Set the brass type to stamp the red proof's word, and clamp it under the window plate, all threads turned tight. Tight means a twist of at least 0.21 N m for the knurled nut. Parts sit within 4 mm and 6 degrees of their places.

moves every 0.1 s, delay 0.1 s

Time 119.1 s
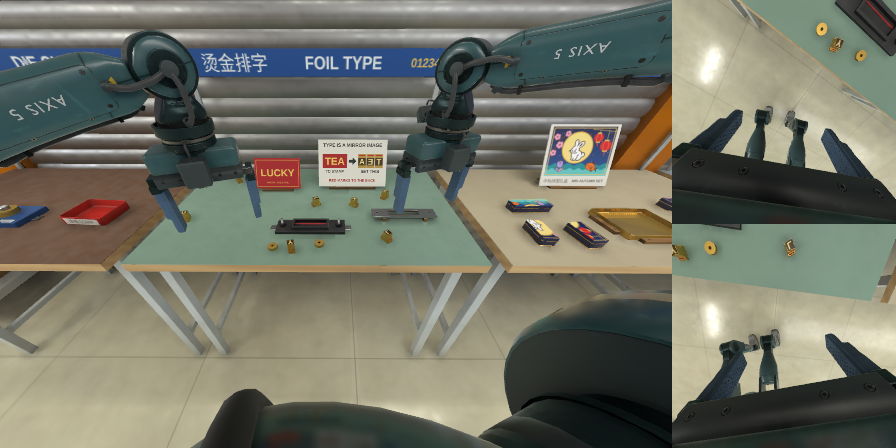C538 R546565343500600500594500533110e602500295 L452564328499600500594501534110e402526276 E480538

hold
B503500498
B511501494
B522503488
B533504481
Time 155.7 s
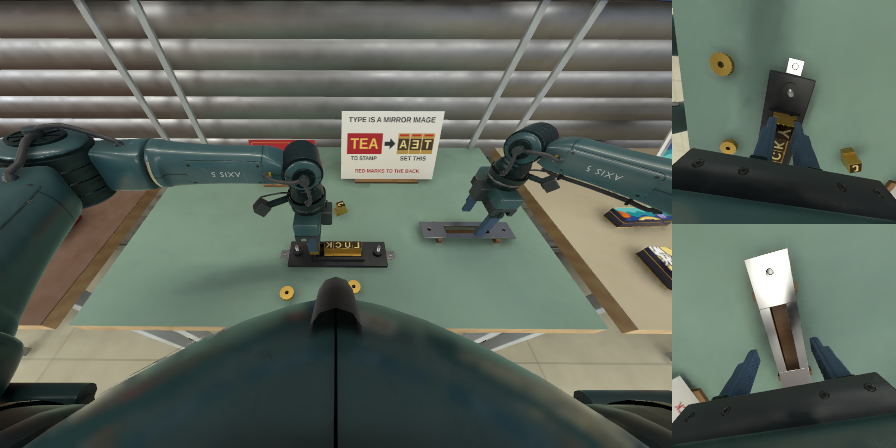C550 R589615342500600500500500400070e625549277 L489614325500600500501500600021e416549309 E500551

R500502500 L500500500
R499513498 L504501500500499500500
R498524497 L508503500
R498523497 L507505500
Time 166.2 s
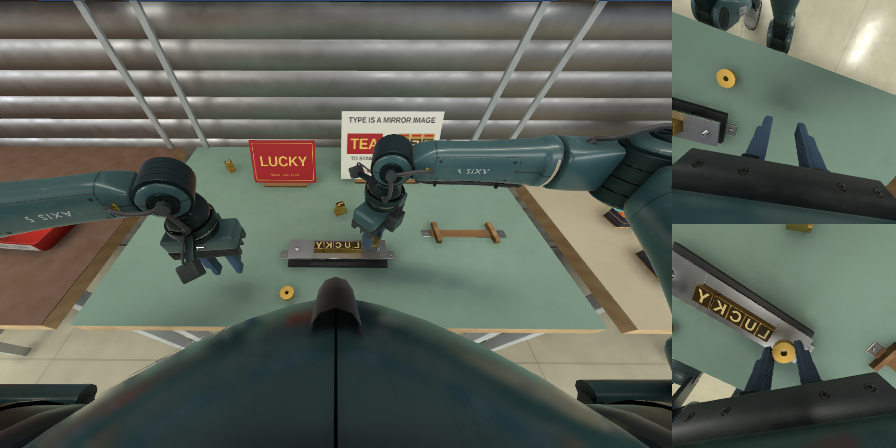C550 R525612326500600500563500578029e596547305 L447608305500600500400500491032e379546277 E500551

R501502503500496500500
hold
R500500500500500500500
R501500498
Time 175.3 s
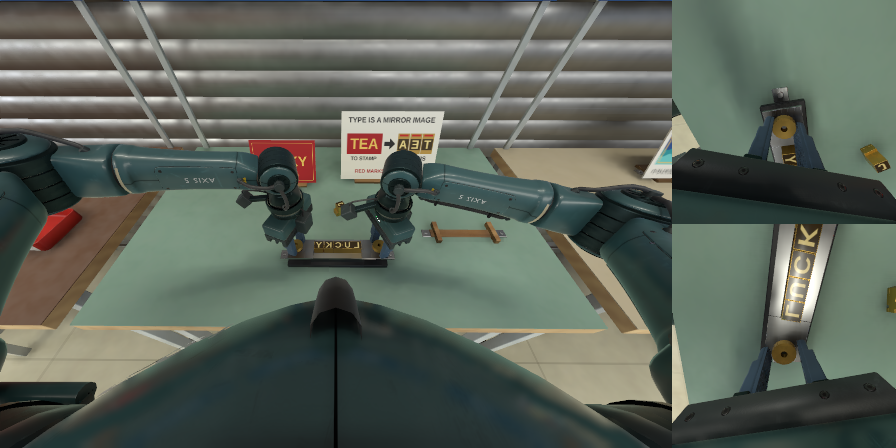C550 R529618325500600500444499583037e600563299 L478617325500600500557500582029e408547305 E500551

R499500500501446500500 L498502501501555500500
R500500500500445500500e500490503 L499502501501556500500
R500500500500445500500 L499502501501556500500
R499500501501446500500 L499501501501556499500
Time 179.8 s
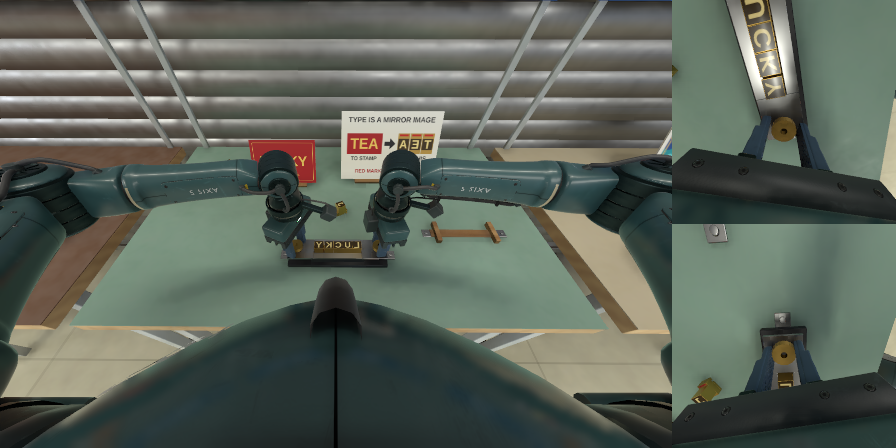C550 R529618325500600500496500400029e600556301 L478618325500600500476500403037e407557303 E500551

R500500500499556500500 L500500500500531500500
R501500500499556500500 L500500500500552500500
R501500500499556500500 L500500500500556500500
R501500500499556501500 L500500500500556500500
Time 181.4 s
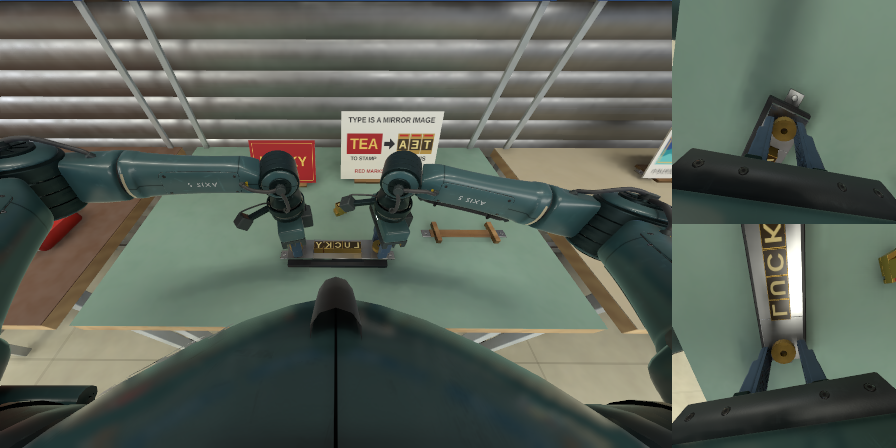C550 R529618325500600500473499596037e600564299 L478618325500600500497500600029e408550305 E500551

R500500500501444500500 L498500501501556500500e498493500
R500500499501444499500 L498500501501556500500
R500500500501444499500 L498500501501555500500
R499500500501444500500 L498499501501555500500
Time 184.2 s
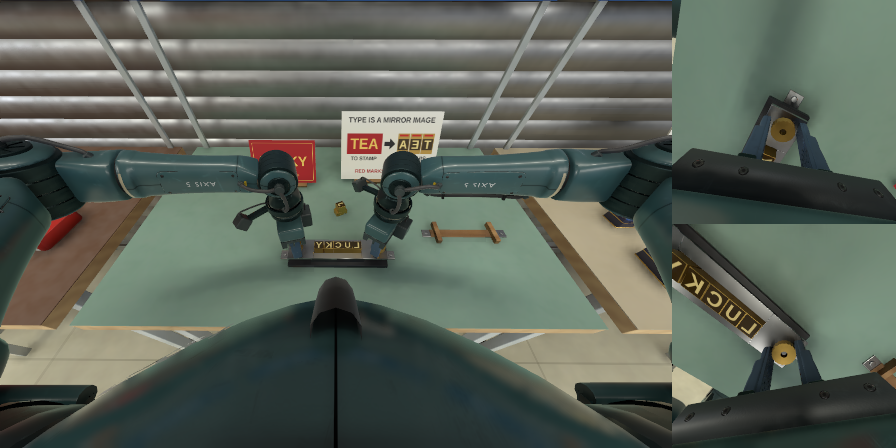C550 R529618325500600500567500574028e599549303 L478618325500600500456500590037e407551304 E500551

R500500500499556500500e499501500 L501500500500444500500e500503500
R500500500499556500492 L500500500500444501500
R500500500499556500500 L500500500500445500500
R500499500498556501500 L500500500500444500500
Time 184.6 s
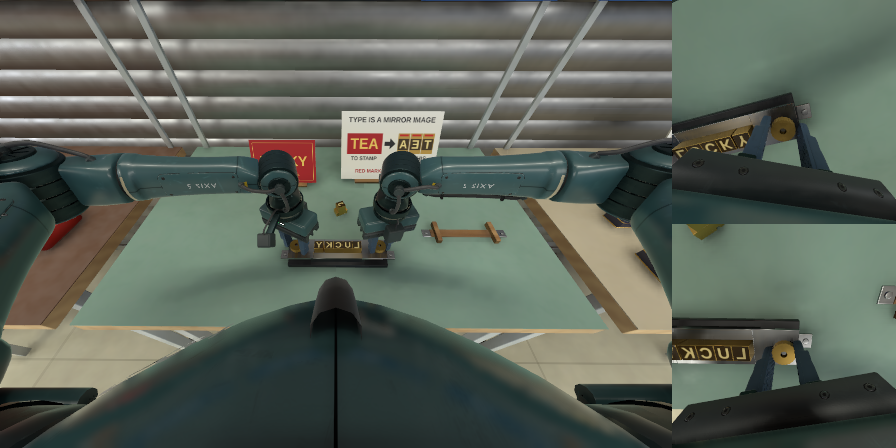C550 R529618325501600501600499503027e599550303 L478618325500600500404500529037e407553304 E500551

R500499500498556501500 L500500499499444500500
R500499500499556501500 L500500500499444500500e499503499
R500499500499556500500 L500500500500444500500
R500499500499556500500 L500500500500444501500
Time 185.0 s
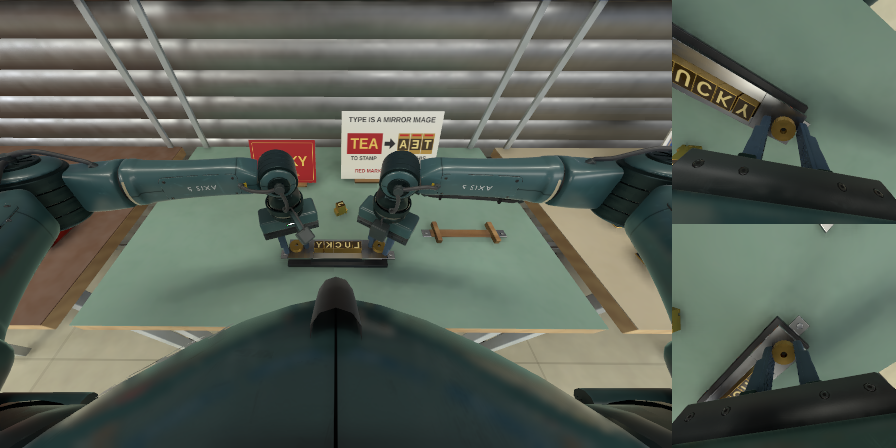C550 R529618324501600500570500429027e599553302 L478618325500600500413500450037e407554303 E500551

R501499500499556501500 L500500500499445501500
R501499500499556501500e502503498 L500500500499444500500
R501499500498556501500 L500500499500452500483
R501499500498556500500 L500500500500489500500
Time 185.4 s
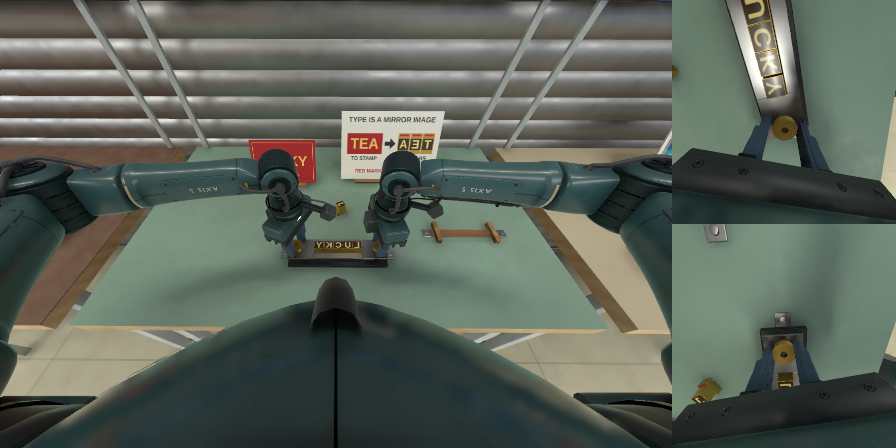C550 R529619325500600500497500400027e600555301 L478618325500600500476500403037e407557302 E500551

R501499500498556500500 L500500500500530500500
R501499500499556500500 L500500500500552500500
R501499500499553500500 L500500500501553500500e500491502
R501499499499534501500 L500500500501533500500
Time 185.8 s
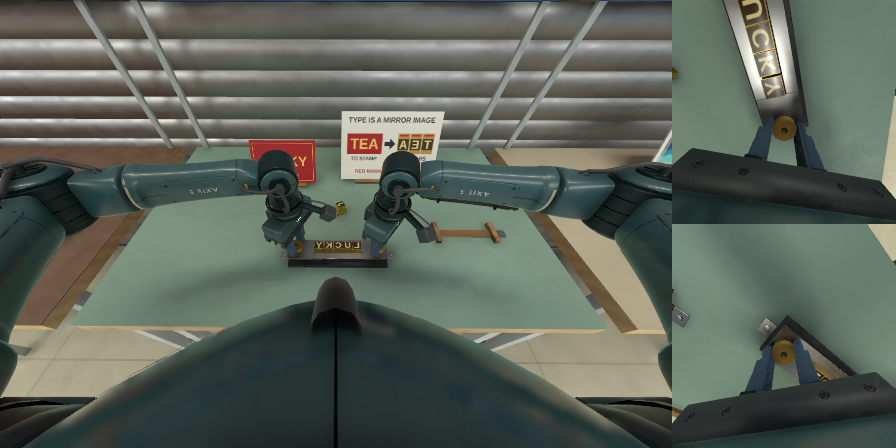C550 R529619325500600501425501434027e600558301 L478618325500600500439500421028e407555303 E500551

L500500500500512500500
hold
hold
R501499499499523501500e500499500 L500500499500523500500
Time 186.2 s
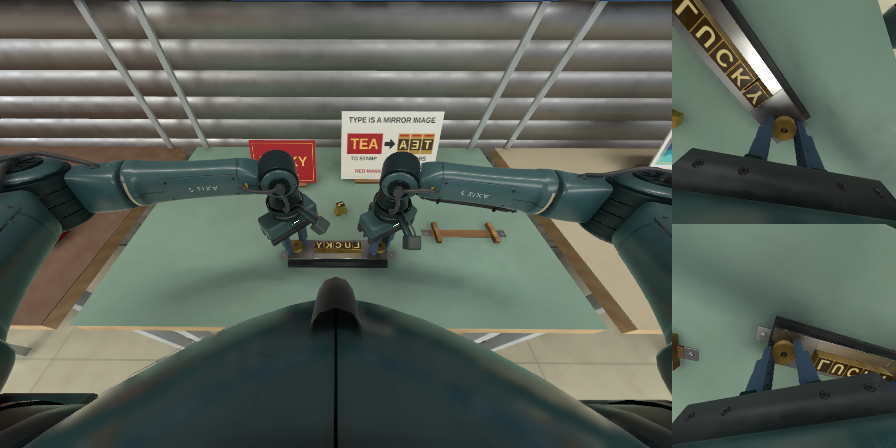C550 R529619325500600501413501450027e600558300 L478618325500600500425500434028e407555303 E500551

R501499500498545501500 L500500499500546500500
R501499500498555501500 L500500499500555500500
R501499500499556501500 L500500499500556500500
R501499500499556501500 L499500499500556499500
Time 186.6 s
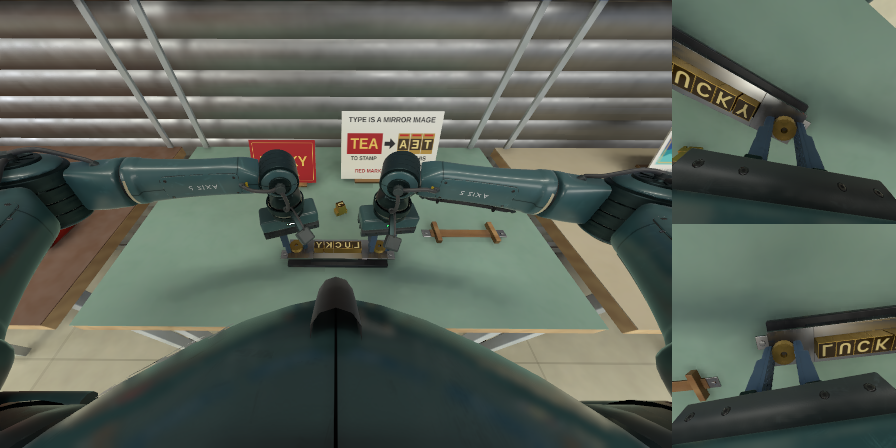C550 R529618325500600500401500510027e600560300 L478618325500600500400500490028e408553304 E500551

R501499500499556501500 L499500499500556499500e500492501
R501499500499556501500 L499500499501556500500
R501499500499556501500 L499500499501556500500
R501499500499556501500e500505498 L498500499500556500500
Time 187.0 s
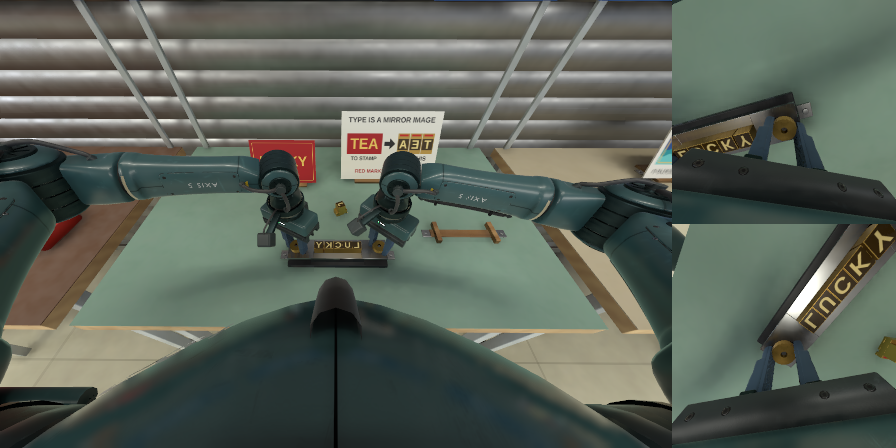C550 R529619325500600501439500579027e600564299 L478618325500600500425500566028e408551304 E500551

R501499500499549500510 L498500500500556500500
R501499500499511500500 L498500500500556500500
R500499500500469500500 L498500500500556500500
R500500500501448500500 L498500500500556500500
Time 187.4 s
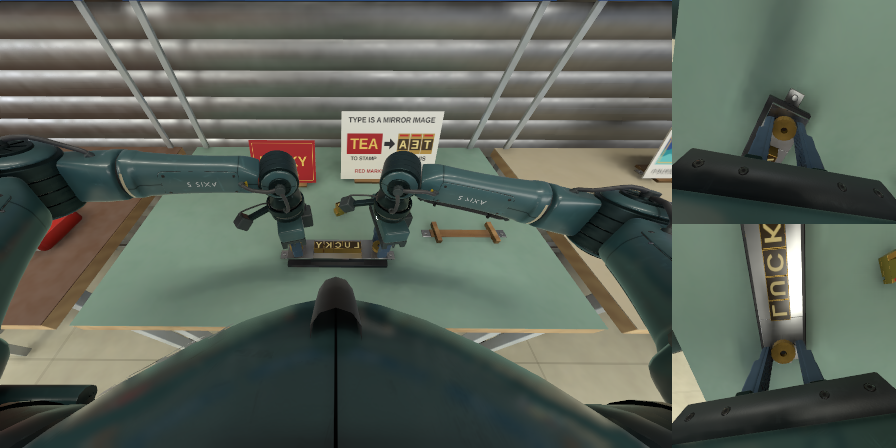C550 R529618325500600500473500596037e600564299 L478618325500600500497500600028e408549304 E500551

R499500500501444500500 L498500501501556500500e501494501
R499500499500444500500 L498500501501556500500
R499500500500444500500 L498500501501556500500
R500500500501444500500 L498500501501556500500
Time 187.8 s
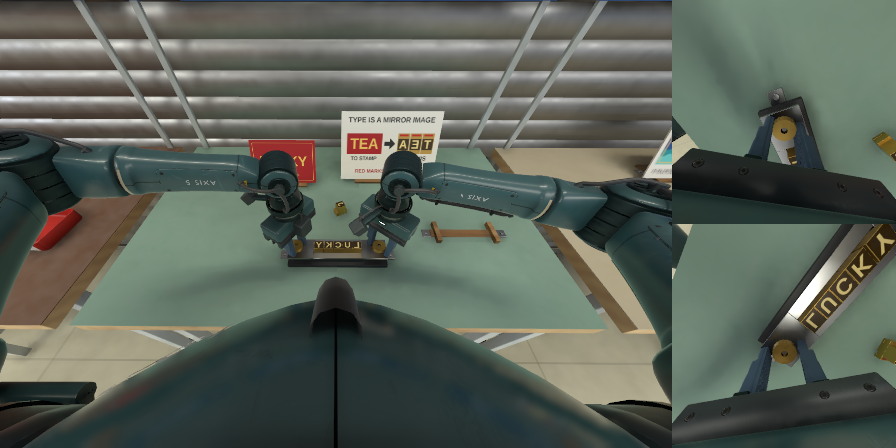C550 R529618325499600500412500547037e600561300 L478618325501600500571500571028e408547305 E500551

R500500500501444500500e501491502 L499499501501556500500
R500500500501445500500 L499499500501556500500
R499500500501444500500 L499499500501556500500
R500500499501444500500 L499499500501556500500e501492501
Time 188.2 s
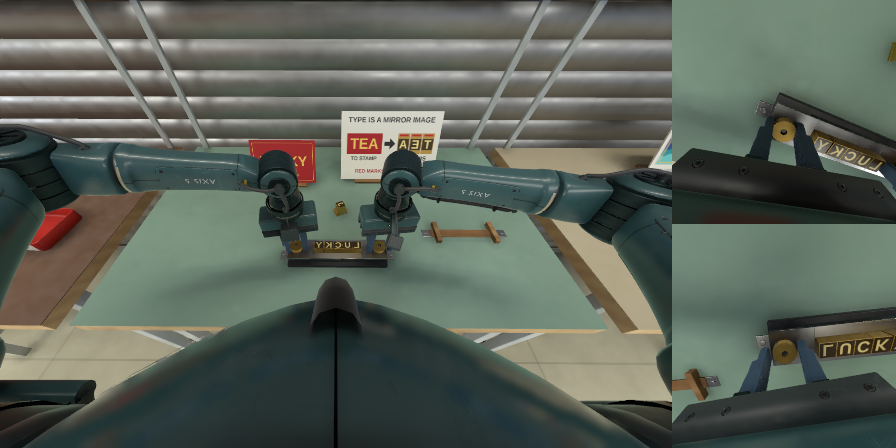C550 R529618325499600500405499468037e600558300 L478618325500600500600500496027e408546305 E500551

R500499499501444500500 L499499500501556500500
R500500500501444500500 L499499500501556500500
R499500500501444500500 L498499500501548500510
R499500500501444500500 L498499500500510500500
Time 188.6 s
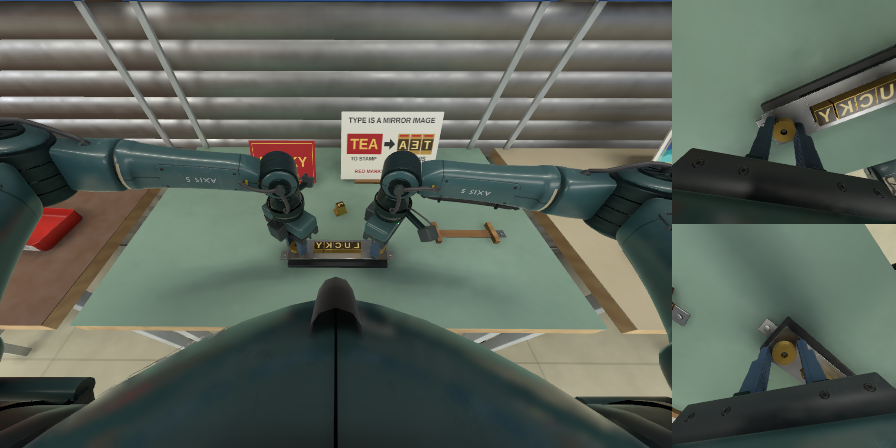C550 R529619325500600500459499409037e600556301 L478619325500600500566500425027e409544305 E500551

R500500499501444500500 L499499500500470500500
R501500500501444500500 L500500500500449500500
R500499501501445500500e500491502 L500500500500444500500
R500500500501445500500 L500500500500444500500
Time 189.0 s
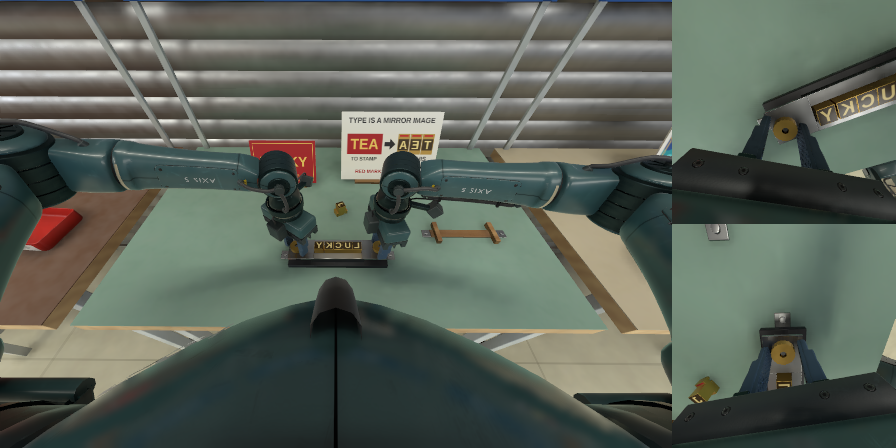C550 R529619325500600500538500408037e600553302 L478618325500600500591500458037e408546305 E500551

R500500500501444500500 L501500500500444500500e500502500
R500500500501444500500 L501500500499444500500
R500500500501444500500 L500500500499444500500
R500500500501444499500 L499501500499444500500
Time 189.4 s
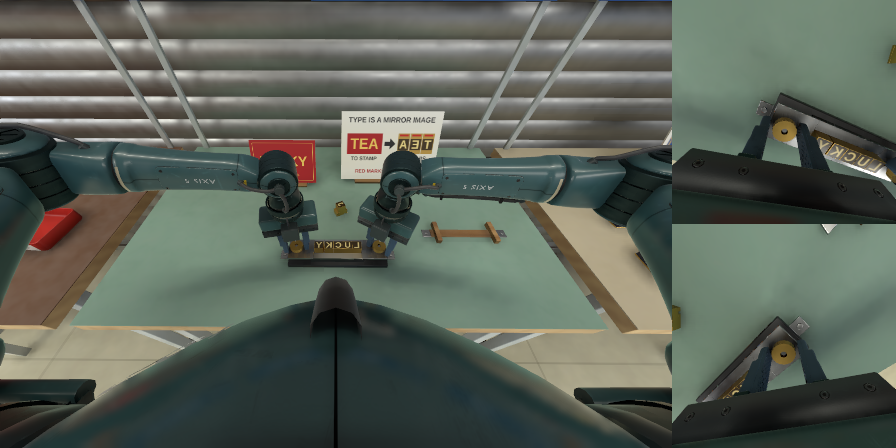C550 R529618325500600500594500465037e600551302 L478618325500600500592500538037e408547305 E500551

R500500500501444499500 L500500500500444500500e501502500
R499500500501444500500 L501500500500444500500
R499500500500444500500 L501500500500445500500
R500500500501444500500 L500500500500444501500
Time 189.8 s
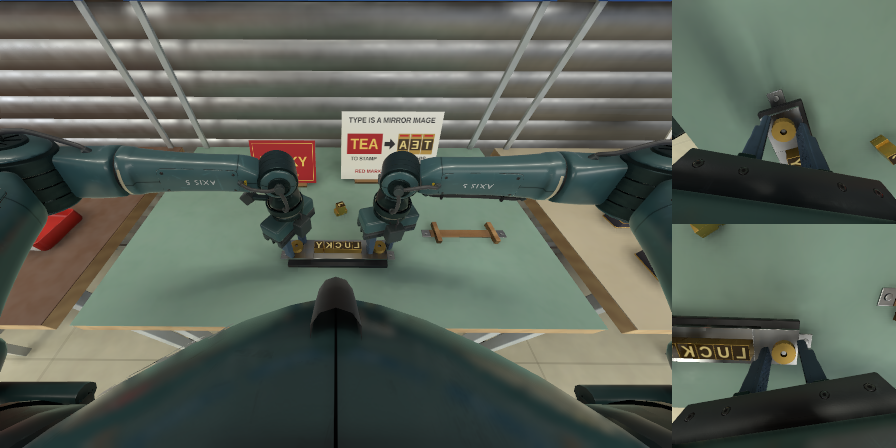C550 R529619325500600500590500544037e599549303 L478618325500600500535500594037e408549304 E500551

R500500500501452500483 L499500500500444501500
R501500500500490500500 L500500500500444500500e498502499
R500500500499531500500e498499501 L500500500500444500500
R500500500499552500500 L500500500499444500500
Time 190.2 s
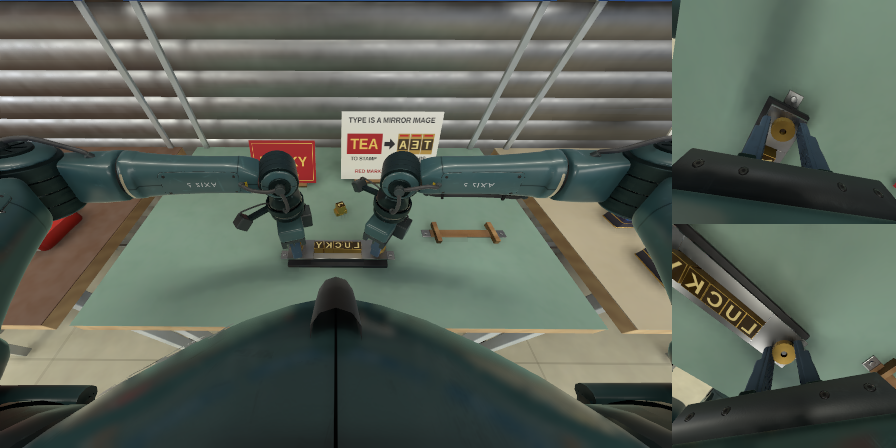C550 R529618325500600500567500574027e599549303 L478618325500600500456500590037e407550304 E500551

R500500500499556500500 L500500500499444500500
R500500500499556500492 L500500500500445500500
R500500500499556500500 L500500500500445500500
R500499500499556501500 L500500500500444500500
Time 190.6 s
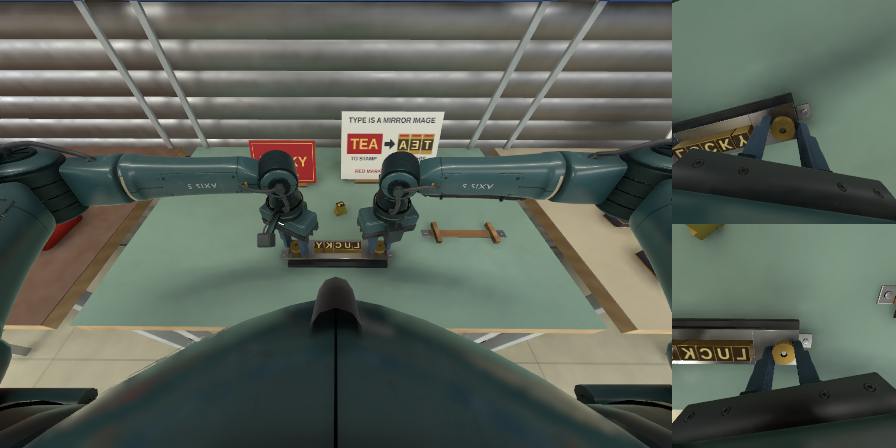C550 R529619325501600501600499503027e599551303 L478618325500600500404500529037e407553304 E500551

R500499500498556501500 L500500500499444500500
R500499500498556501500 L500500500499444501500e501504500
R500499500499556501500 L500500500500444501500
R500499500499556500500e502502499 L501500499500444500500
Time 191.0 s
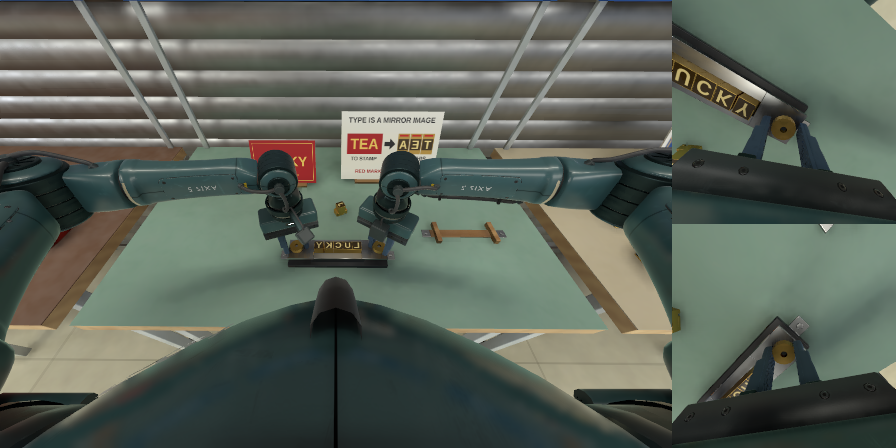C550 R529619325500600500570500429027e599553302 L478618325500600500413500450037e407555303 E500551

R500499500499556500500 L500500499500444500500
R500499500499556501500 L500500500499444500500e500504499
R500499500499556501500 L500500500499452500483
R501499500498556501500 L500500500500490500500
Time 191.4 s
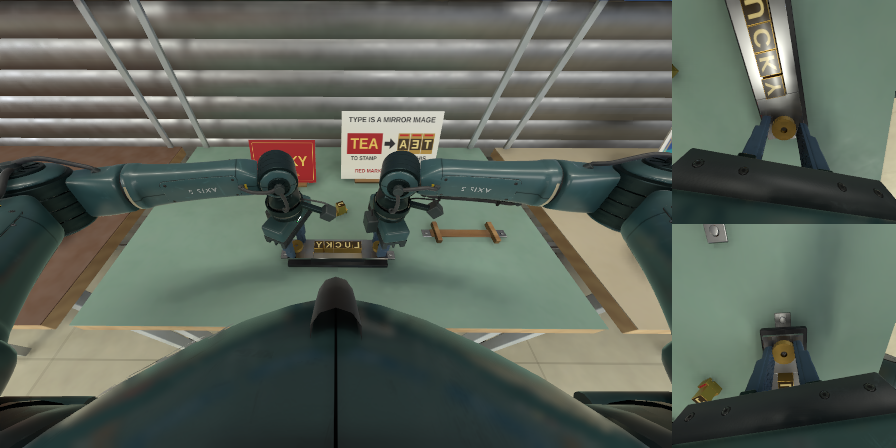C550 R529619325500600500496500400027e600555301 L478618325500600500476500403037e407557302 E500551

R501499500498556501500 L500500500500531500500
R501499500498556500500 L500500500501552500500
R501499500498556500500e500504499 L500500500501555500500
R501499500499556501500 L500500500500556500492
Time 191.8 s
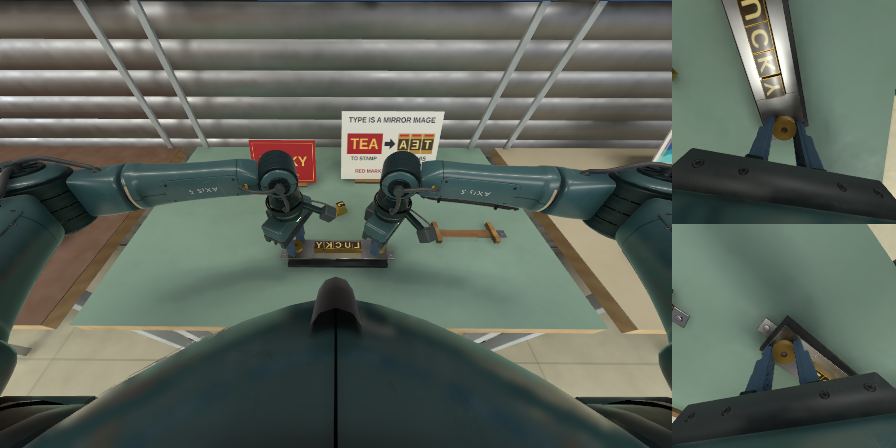C550 R529619324500600500425500434027e600558301 L478618325500600500439500421027e407556303 E500551

R501499500499556501500 L500500500500556500500
R501499500499556501500 L500500499501556500500e501492502
R501499500499556501500 L500500499501556500500
R501499500499556501500e501504498 L499500499500556499500
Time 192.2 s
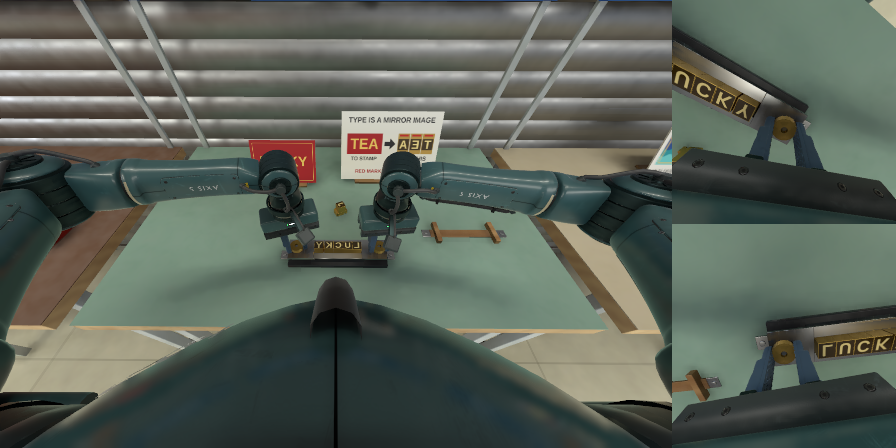C550 R529619324500600501400500510027e600560300 L478618325500600500400500491027e408553304 E500551

R501499500499556501500 L499500499500556499500
R501499500499556501500 L499500499500556499500
R501499500499556501500 L499499499500556500500
R501499500499556501500 L498499499500556500500
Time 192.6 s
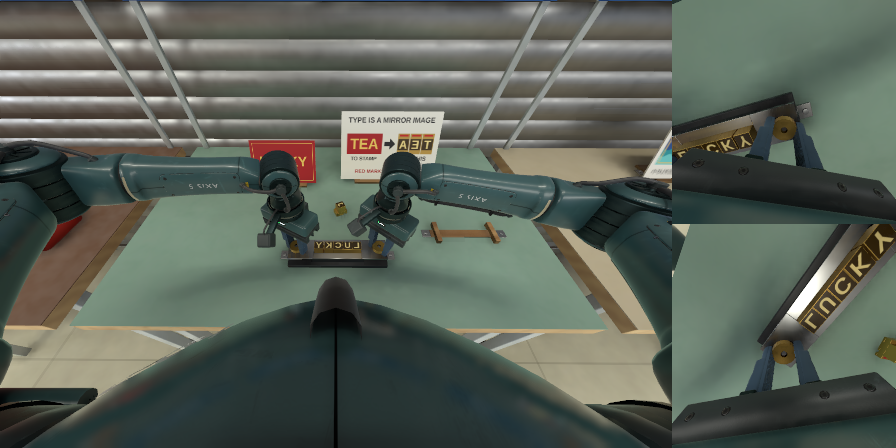C550 R529619324500600501439499579027e600563299 L478618325500600500425500566027e408551304 E500551

R501499500499553500500 L498499500500552499500e498492500
R501499500499534500500 L498499500500533500500
L498499500500512500500
hold
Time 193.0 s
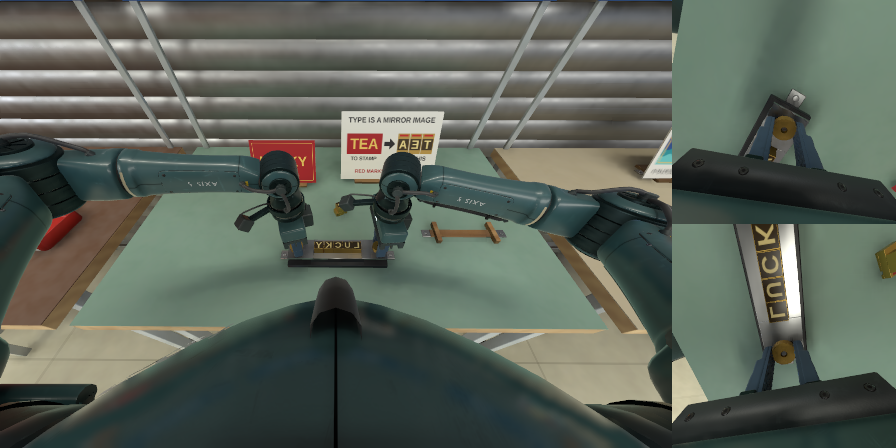C550 R528619324500600501495499600027e599566298 L479618325500600500476500597027e408549305 E500551

hold
R501499500500477500510 L498499500500522500500
R501499500500454500500e502489503 L498499500501545500500
R500499499500443499500 L498499500501555500500
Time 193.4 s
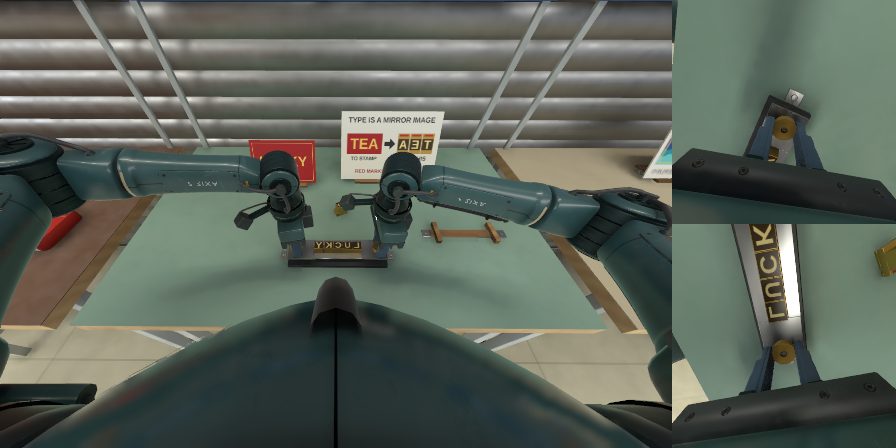C550 R529618325500600501474499596037e600564299 L478618325500600500498500600027e408549305 E500551

R499500500500443499500 L498499501501555500500
R499500500500443500500 L498499501501556500500
R500500500501443500500 L498499501501556499500
R500500500501443500500 L498499501501556499500
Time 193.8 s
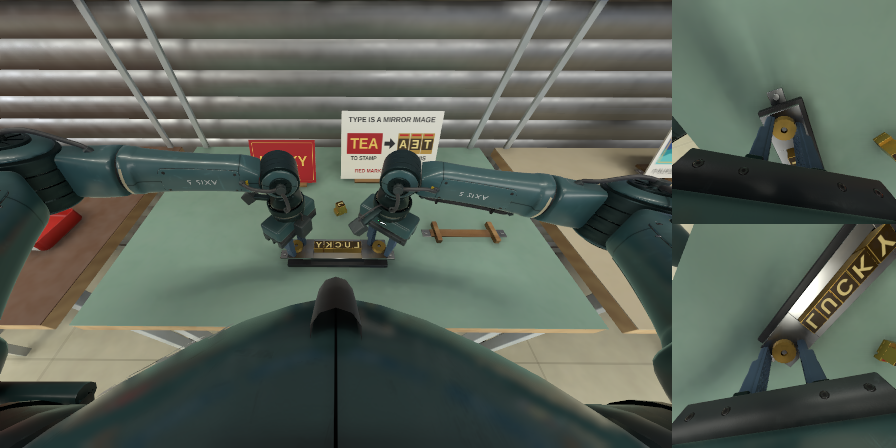C550 R529618325500600500411500545037e600560300 L478618325500600500571501570027e408547305 E500551

R499500499501443500500 L498499502501556499500e499492500
R499500499501443500500 L498499502501555499500
R500500500501443500500 L499499502501555499500
R500500500501443500500 L499499502501556499500
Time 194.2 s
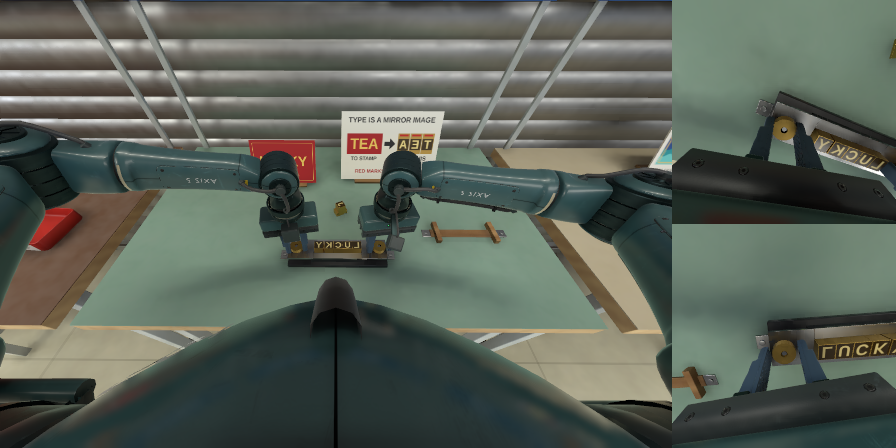C550 R529618324500600500407500464037e600558301 L478618325500600499600500497027e408545305 E500551

R500500500501443500500 L499499502501556499500
R500500500501442500500 L499499502501556499500
R500500500501442500500e500491502 L499499502501549499510
R499500500501443500500 L500499502501510499500
